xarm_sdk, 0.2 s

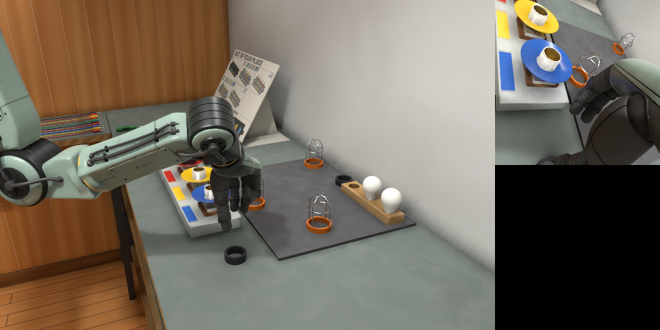R 510 -16 84, 0 1 -100, 47 88 1, 55, tips 19 19 149, 30 93 150, 8 93 150, -13 49 80. Base. Camera 419 -762 512, 15 91 -39, 98 -17 -3
arm.set_servo_cartesian([509.6, -16.1, 83.9, 179.3, -0.1, 152.0])
arm.set_gripper_position(408)
arm.move_thumb(19.0, 19.0, 148.8)
arm.move_index(30.4, 93.5, 150.1)
arm.move_middle(8.3, 93.5, 150.1)
arm.move_ring(-13.4, 48.6, 79.8)
base.move(0.0, 0.0, 0.0)

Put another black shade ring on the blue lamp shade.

arm.set_servo_cartesian([507.0, -48.4, 52.8, 180.0, 0.2, 151.1])
arm.set_gripper_position(410)
arm.move_thumb(19.1, 18.8, 148.8)
arm.move_ring(-13.2, 48.6, 79.8)
